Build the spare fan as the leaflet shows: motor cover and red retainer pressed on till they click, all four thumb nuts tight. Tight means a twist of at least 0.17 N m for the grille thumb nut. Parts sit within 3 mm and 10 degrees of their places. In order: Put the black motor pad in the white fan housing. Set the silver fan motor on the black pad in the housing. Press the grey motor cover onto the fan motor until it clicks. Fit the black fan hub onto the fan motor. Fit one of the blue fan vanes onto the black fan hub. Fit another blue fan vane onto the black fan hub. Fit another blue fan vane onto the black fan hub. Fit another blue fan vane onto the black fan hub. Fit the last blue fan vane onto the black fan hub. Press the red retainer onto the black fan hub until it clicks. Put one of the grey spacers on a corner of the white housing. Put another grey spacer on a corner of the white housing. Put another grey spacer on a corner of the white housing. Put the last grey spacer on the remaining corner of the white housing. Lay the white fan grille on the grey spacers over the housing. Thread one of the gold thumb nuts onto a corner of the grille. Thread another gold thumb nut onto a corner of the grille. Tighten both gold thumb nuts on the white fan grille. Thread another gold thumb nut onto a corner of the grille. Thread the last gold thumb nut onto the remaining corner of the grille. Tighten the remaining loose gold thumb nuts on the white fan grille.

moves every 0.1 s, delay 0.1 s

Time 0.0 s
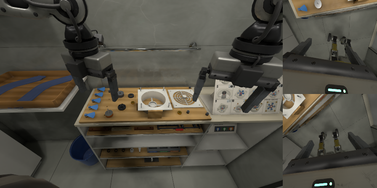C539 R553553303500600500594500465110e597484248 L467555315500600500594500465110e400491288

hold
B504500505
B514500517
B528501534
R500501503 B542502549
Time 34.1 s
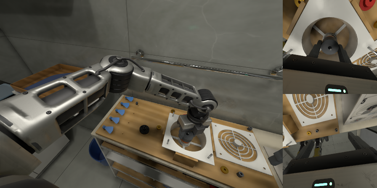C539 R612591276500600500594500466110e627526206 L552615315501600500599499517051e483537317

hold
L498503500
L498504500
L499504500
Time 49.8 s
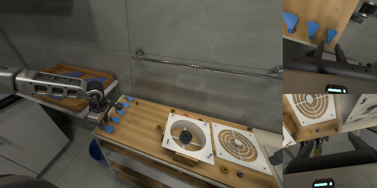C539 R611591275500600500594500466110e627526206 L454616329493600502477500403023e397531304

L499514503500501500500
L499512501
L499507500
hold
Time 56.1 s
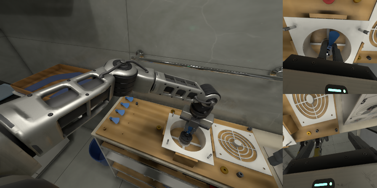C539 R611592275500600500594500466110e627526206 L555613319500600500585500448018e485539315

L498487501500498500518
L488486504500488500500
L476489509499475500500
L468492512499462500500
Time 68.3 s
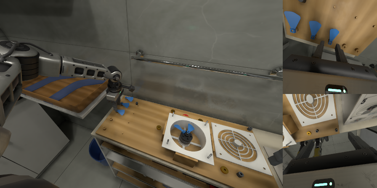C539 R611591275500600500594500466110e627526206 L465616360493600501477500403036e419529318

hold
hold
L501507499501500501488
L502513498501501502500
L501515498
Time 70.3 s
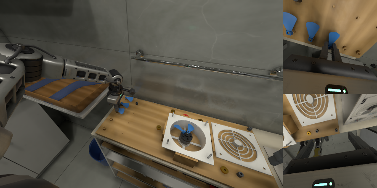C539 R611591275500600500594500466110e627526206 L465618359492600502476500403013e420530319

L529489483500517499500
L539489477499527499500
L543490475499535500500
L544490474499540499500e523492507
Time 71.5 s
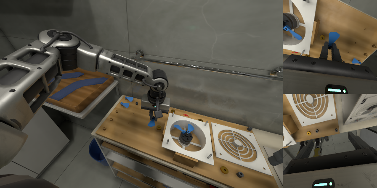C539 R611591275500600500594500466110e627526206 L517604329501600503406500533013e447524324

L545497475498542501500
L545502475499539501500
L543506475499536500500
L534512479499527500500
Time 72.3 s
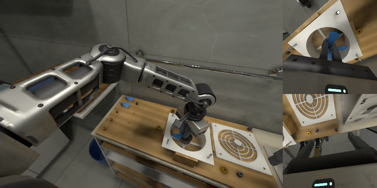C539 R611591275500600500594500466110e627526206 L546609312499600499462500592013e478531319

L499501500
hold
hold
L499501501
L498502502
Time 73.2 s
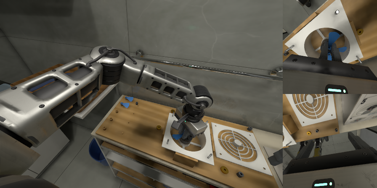C539 R612591275500600500594500466110e627526206 L545611313500600500461501592013e477532319

hold
L500501500
hold
hold
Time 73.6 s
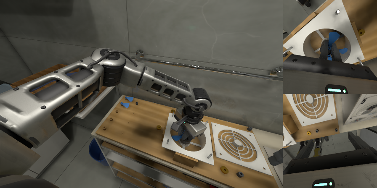C539 R612591275500600500594500466110e627526206 L545613313500600500461500592013e477534319

L500501500500500500505
hold
hold
hold
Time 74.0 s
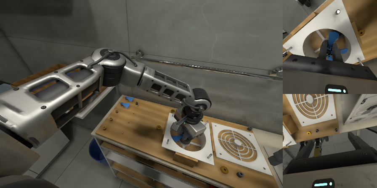C539 R611591275500600500594500466110e627526206 L545613313500600500461500592018e477534319

L500496500
L500490500
L494486505500496500518
L481486514501488500500
L469488522501478500500
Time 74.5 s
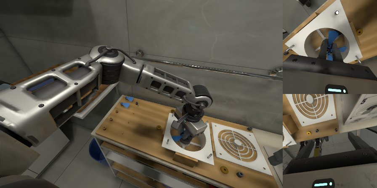C539 R611591275500600500594500466110e627526206 L544610314500600500459500591019e476531320

L462490528500469500500
L458493530500463499500e458489508
L457495530501459499500e459489505
L457500530501457500500e461492502
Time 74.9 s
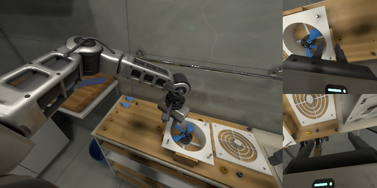C539 R611591275500600500594500466110e627526205 L529605325501600501424500566036e460527324

L457506530501456500500
L458509531501455500500
L460512533501454500500
L460512535501454501500
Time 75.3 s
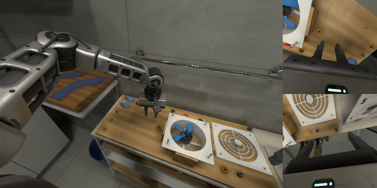C539 R611591275500600500594500466110e627526205 L510606338501600503400500505036e444525324

L460510535501454501500
L461507535501455501500
L461506536501457501500
L461505536501459501500e490502498
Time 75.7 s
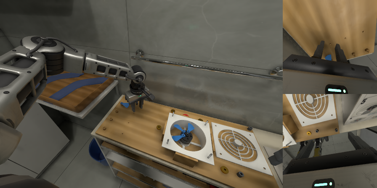C539 R611591275500600500594500466110e627526205 L493611354497600503421500439036e434528323

L461505536501461501500
L465504534501468501500
L470506528501478501500
L480506519501488501500
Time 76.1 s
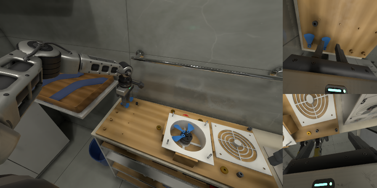C539 R612591275500600500594500466110e627526206 L476614369494600502466500406036e431530323

L491506509
L499504502
L501502500500500500500
hold
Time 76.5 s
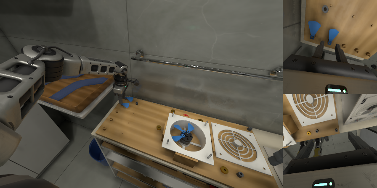C539 R611591275500600500594500466110e627526206 L470616374493600502477500403036e431533323

L500500500
hold
L500503500500501501488
L500510500500502502500
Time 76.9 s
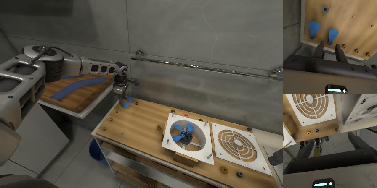C539 R611591275500600500594500466110e627526206 L471616374493600502477500403033e431533323

L500514499
L500514500
L500510500501500500500
hold
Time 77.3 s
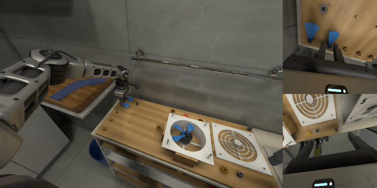C539 R611591275500600500594500466110e627526206 L471622374492600502475500403024e433535323

hold
hold
L500500501500500500486
hold
L500500500
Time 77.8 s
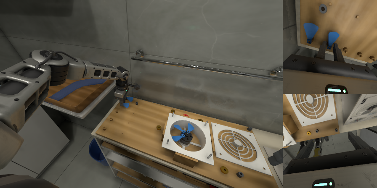C539 R611591275500600500594500466110e627526206 L471622374492600502475500403024e433536323

hold
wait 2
L500496500
L500492500
L500488500
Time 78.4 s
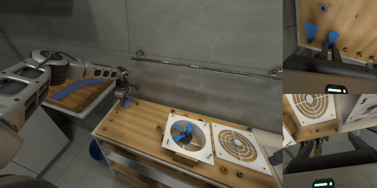C539 R611591275500600500594500466110e627526205 L471622374492600502475500403013e433536323

L502487498500501500500
L513488490500504500500
L526489480499507500500
L535489473499511500500
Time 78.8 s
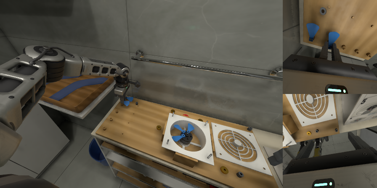C539 R612591275500600500594500466110e627526206 L473616372492600503473500404013e432532323

L539489470499515499500
L540490468499517498500e513489502
L539491467499518498500
L539491467499519499500
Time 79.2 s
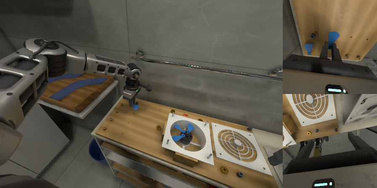C539 R612591275500600500594500466110e627526206 L489612360494600503454500411013e436528324

L540490467499520499500
L540490467499520499500
L539490467499520499500
L538490467498520499500
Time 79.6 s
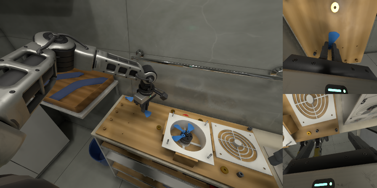C539 R611591275500600500594500466110e627526206 L506607345496600504430500429013e444525324

L538491466498520499500
L538492465499520499500
L538492465499520499500
L539494466498519499500e534496494
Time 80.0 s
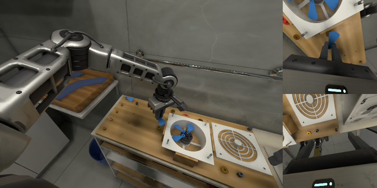C539 R611591275500600500594500466110e627526206 L523603330498600503411500454013e456524324

L540497466498518499500e538500492
L541502468499517499500
L540508471499515499500
L533514479499511499500
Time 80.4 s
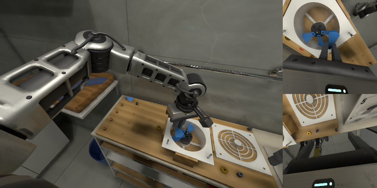C539 R611591275500600500594500466110e627526206 L540602315499600501402500480013e473525321

L524518486499507500500
L513514493
L504508498
hold
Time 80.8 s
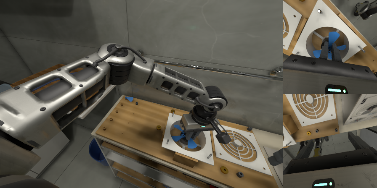C539 R611591275500600500594500466110e627526206 L551609308499600499400499492013e484530316

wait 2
L500500500
hold
L500501500
L500502500
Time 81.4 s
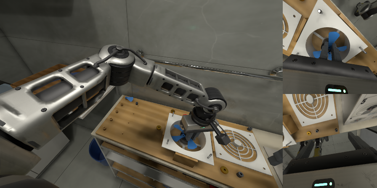C539 R611591275500600500594500466110e627526206 L551609309500600500400500492013e484531316

L500505500
L500507500
L500508500
L500508500
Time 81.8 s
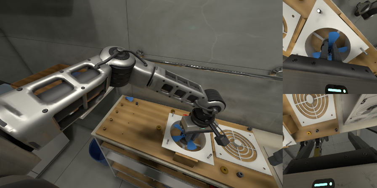C539 R612591275500600500594500466110e627526206 L552611308500600500400500492013e484532316

hold
hold
L500501501500500500510
L500501501500500500505
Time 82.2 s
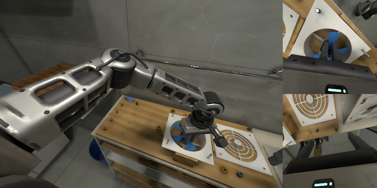C539 R612591275500600500594500466110e627526206 L552613308500600500400500492013e484533316

hold
L500495500
L499488500500500500518
L493483507500498499500
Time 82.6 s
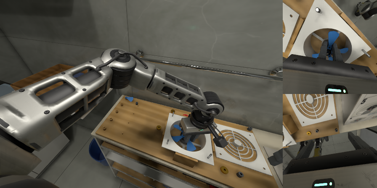C539 R611591275500600500594500466110e627526206 L551613309500600500400500492018e484533316

L485482516501495498500
L476484526501490498500
L468489533501486497500
L464493537501483496500
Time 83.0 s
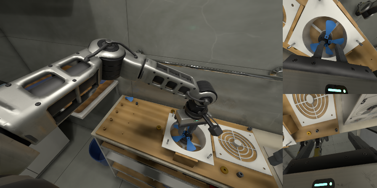C539 R611591275500600500594500466110e627526206 L545605315502600501401502484036e476527320

L462496538502482496500
L461498537502482496500
L461499536502481496500
L460500536503480497500
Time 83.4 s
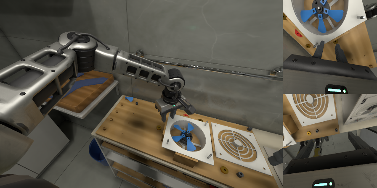C539 R611591275500600500594500466110e627526206 L529603331508600505409509459036e456525324

L459500535504480497500e464496499
L458502534504480497500e465496497
L458503534504480497500e466498495
L458503535504480497500
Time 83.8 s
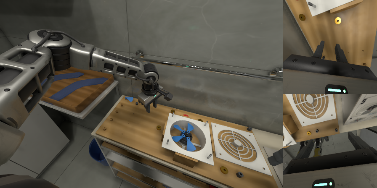C539 R611592276500600500594500466110e627527206 L511604347511599513427516434036e440524324

L460503537505480498500
L462503540505481499500
L464504542504482499500
L467503544504482499500
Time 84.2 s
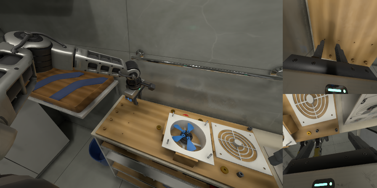C539 R611591275500600500594500466110e627526206 L493604363509597522450524417036e428525321

L470503545505483499500
L474503543504487499500
L478504539503491500500e510507504
L487511526499494502500e517508505
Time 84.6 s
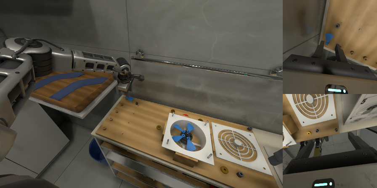C539 R611591275500600500594500466110e627526206 L480606382504595529472529409036e427528321

L496519511493497503500
L500521502491499504500
L500515500492500503500
L500509499494500502500
